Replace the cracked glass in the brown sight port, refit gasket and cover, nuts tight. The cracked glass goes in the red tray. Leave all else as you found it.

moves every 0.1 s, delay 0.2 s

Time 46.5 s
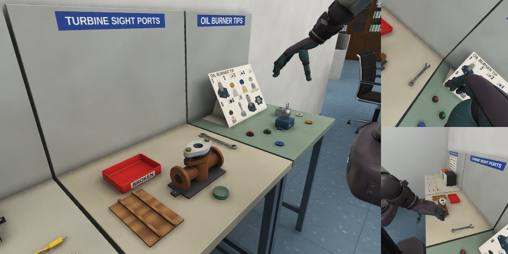C524 R592546463500600500423500563096t515488623i521606624m504606625r487607622l472604602e622449373

hold
B501505500
B503518500
B506534500
R497499496 B509546500
B510552501
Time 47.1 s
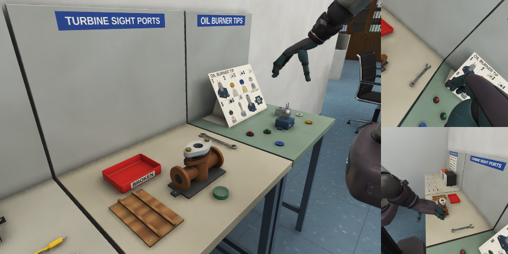C524 R590547461500600500423500563096t515488623i521606624m504606625r487607622l472604602e620449371

B509549501
B507539500
B504522500
hold
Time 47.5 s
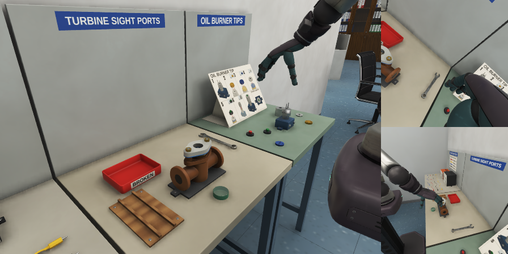C524 R572546446500600500422500563096t515488623i521606624m504606625r487607622l472604602e604449358

R504500503
hold
hold
hold
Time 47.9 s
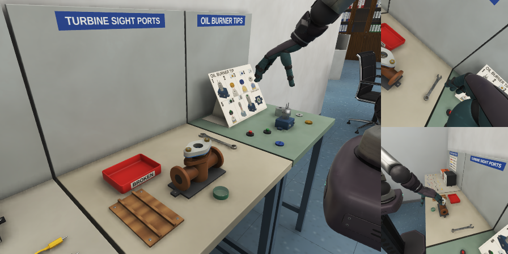C524 R570546445500600500423500563096t515488623i521606624m504606625r487607622l472604602e600449355

hold
hold
hold
hold
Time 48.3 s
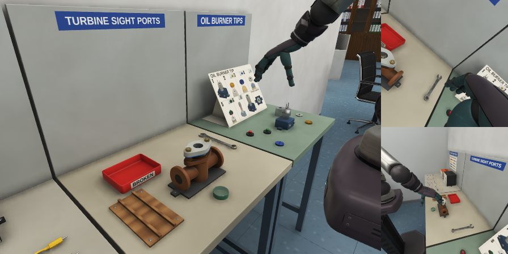C524 R570546444500600500422500563096t515488623i521606624m504606625r487607622l472604602e600449355

R501496499e500496500
R500489499e500490500
R500481500e500482500
R500473500e500477498
R501470500e499475498
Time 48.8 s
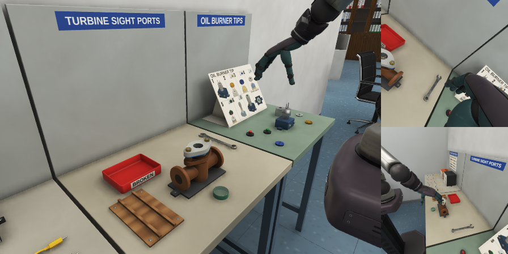C524 R569543444500600500422500563096t515488623i521606624m504606625r487607622l472604602e600446354

R501470499e499474497
R501473499e500474499
R501474499e500474500
R501474500e500474501
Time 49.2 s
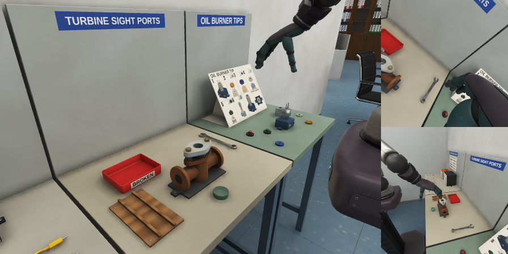C524 R570534444500600500422500563096t515488623i521606624m504606625r487607622l472604602e600440353

R500474500e500474500
R500475500e500475501
R500477499e501475501
R501482499e501475504
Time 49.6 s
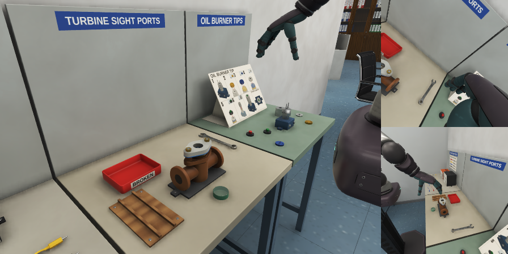C524 R570525444500600500422500563096t515488623i521606624m504606625r487607622l472604602e600430353

R501489499
hold
hold
hold
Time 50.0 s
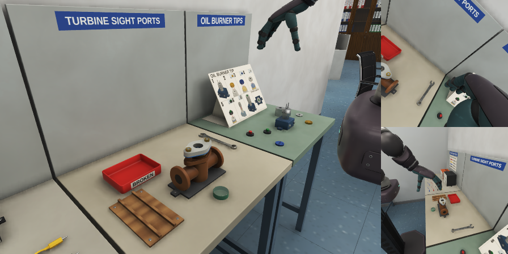C524 R570519444500600500422500563096t515488623i521606624m504606625r487607622l472604602e600422355

hold
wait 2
Ri499500500m500495500r500499500
Ri497500500m500471496r500482501l500495503
Ri496500500m501447477r501452490l503467506
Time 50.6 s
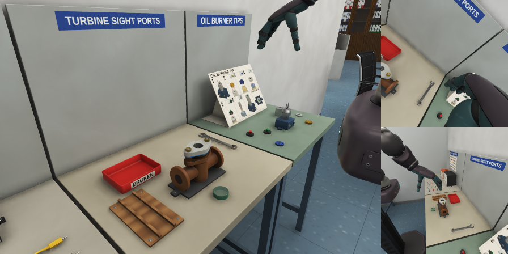C524 R570519444500600500422500563096t515488623i521606624m504606625r487607622l472604602e600422354

Ri495500500m502449460r502439461l507440489
Rm502471457r502459450l507445459
Rm501491473r501485463l502473455
Rm500499490r501498482l501496474
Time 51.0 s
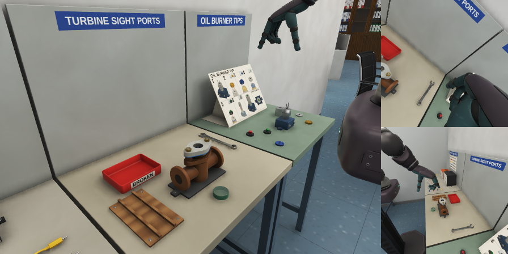C524 R570519444500600500422500563072t515488623i515605624m506545586r489542585l478542589e600422354

Rm500499497l500501491
Rr500500496l500500496
Rr500500498l500501497
hold
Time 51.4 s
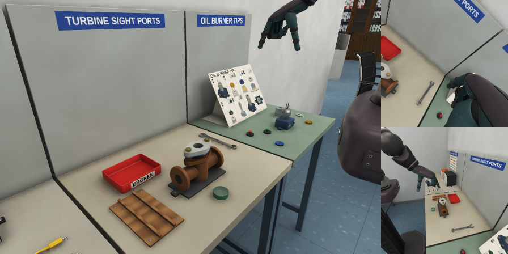C524 R570519444500600500422500563072t515488623i515605624m506543575r490540567l478539561e600422354

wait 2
R496503498500504500500t500510501i500484501
R491507497500509500500t500512501i500483498
R483513494500514500500t500513500i500486494
R478517493500518500500t500510496i501487483
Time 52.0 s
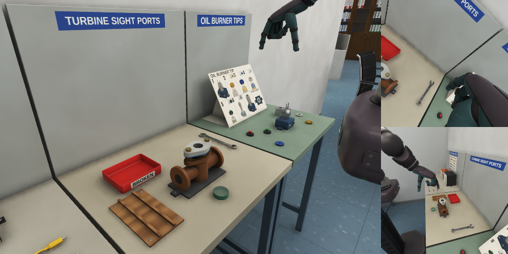C524 R569519444500600500424500565060t515494624i515595625m506543575r490540566l478539560e600422354

R473521492500520500500t500511490i501489486
R471523491500520500500t500512484i501490491
R473522492501518500500t501510486i501490498
R476520493501516500500t501512492i501495500
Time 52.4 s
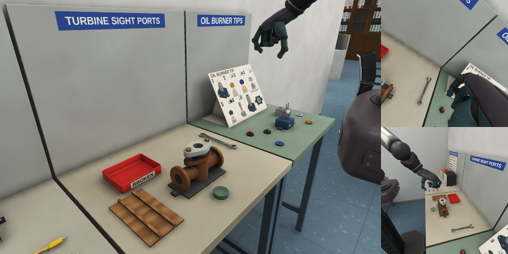C524 R561526442500600499440501580035t516510617i516577608m506543575r490540566l478539560e599422353

R478518494501515500500t501510497i501495500
R480517494500514501500t500502499i501496499
R481516494500513501500t500505498i502489496m500500497r500501498l501500498e474502504
R482516494500513500500t500500501i499500500m500501500r500501500l501500500e470503502
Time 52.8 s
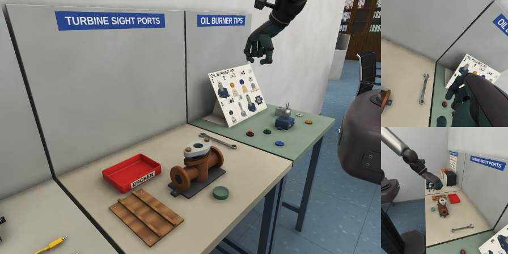C524 R552533439501600500456500590017t517523606i517569608m506543575r490540566l478539560e595422356

R481517494500513500500t501503501r500500501e462505499
R480518494500514500500i499505502m500500501r500500501e454508495
R478519494500515500500e447512491
R476522493501517500500e440517486
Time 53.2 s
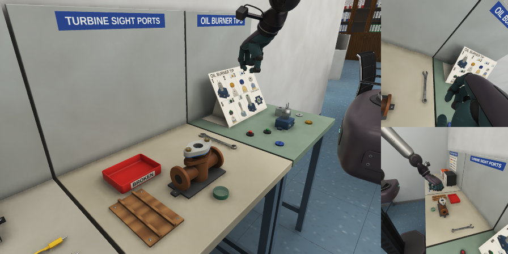C524 R546539437500600499471501596015t517526607i517567607m506544574r490540566l479539559e584423357

R474525492501519500500e435523483
R473527492501520500500
R473529492501521500500
R473530492500521501500
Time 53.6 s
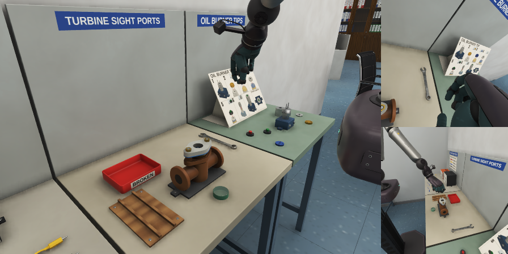C524 R536549435500600500495500600014t517527607i517568608m506543574r490540566l479539560e559431352

R475531492500521501500
R476532492500520501500
R477533493500520500500
R478534494500520500500
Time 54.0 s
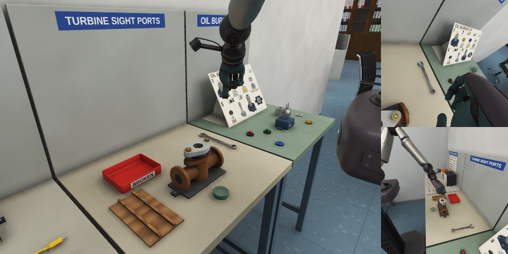C524 R526560432500600500520500598014t517527607i517568608m506543574r490540566l479539560e541443347

R480535494500521500500
R483536495500521500500
R486536495500520500500
R490533497500520500500
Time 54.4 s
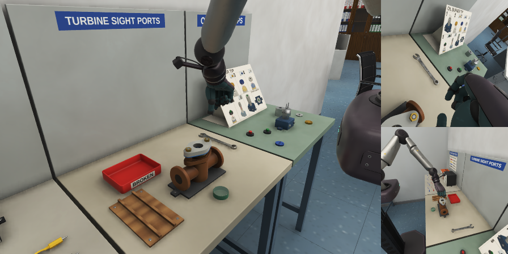C524 R518572430500600500544500590014t517527607i517568608m506543574r490540566l479539560e529456346

R494529498499520500500
R497521499500518500500
R500515500500514501500
R501508500500508501500
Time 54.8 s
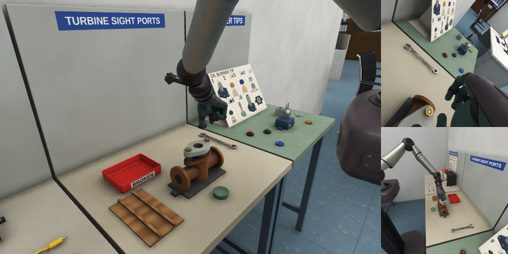C524 R515582429500600500562500578014t517527607i517568608m506543574r490540566l479539560e523465348

R501503500
hold
hold
hold
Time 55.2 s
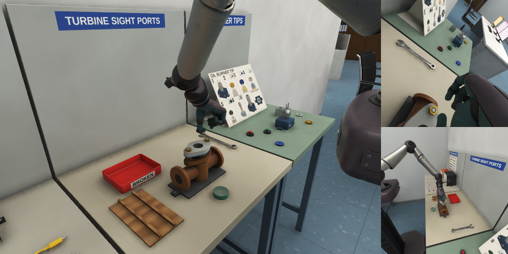C524 R514585429500600500570500572014t517527607i517568608m506543574r490540566l479539560e520470350

hold
R502499500
R503498501
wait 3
R502499500
hold
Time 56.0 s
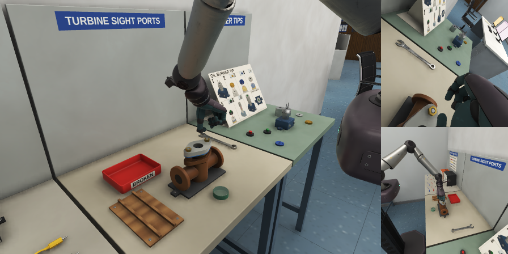C524 R515585429500600500570500572014t517527607i517568608m506543574r490540566l479539560e520469350

R502501500
R501509501
R500518502
R500523502
R500521502500499500500
R502517501
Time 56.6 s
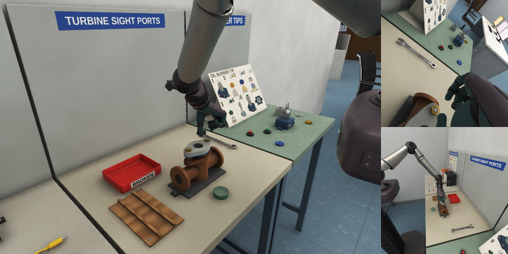C524 R515590429500600500569500572014t517527607i517568608m506543574r490540566l479539560e519473351

R502512500
hold
hold
R501500500
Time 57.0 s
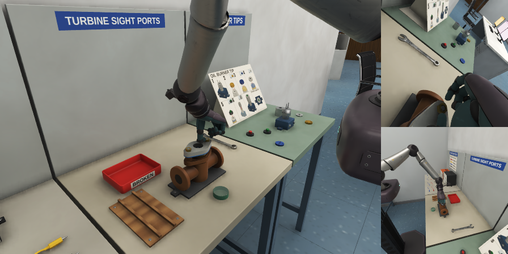C524 R515595430500600500569500572014t517527607i517568608m506543574r490540566l479539560e517477352

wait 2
R501500500t500505500i500495500
hold
Ri501495500
R502500500500499500500i501495500
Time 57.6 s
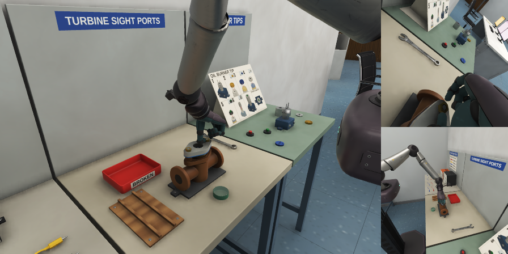C524 R515595430500600500569500573010t517529607i517565608m506543574r490540566l479539560e517477352

R502500500500492500500t500497500i501495500
R502500501500484500500i500495500
R501499501500472500500t500502498i500498498
R501499501500461500500t501510496i501493495m500500498r500500497l500500498
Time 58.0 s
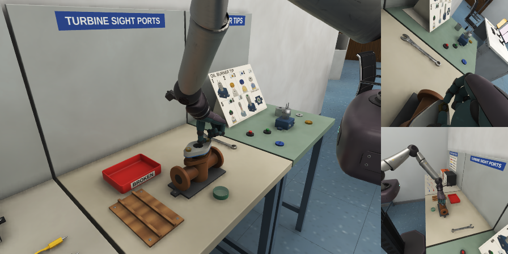C524 R515595430500600500563500578008t517529607i518559608m506543574r490540566l479539560e517477351

R501499502500448500500t502515493i503488492m500500497
R501499502500437500500t502514493i503487492m500500497r500500497l500500497
R500499503500431501500t502515493i502485492m500500497r500500497e500502509
R499499502500429501500m500500497r500500497l501501498
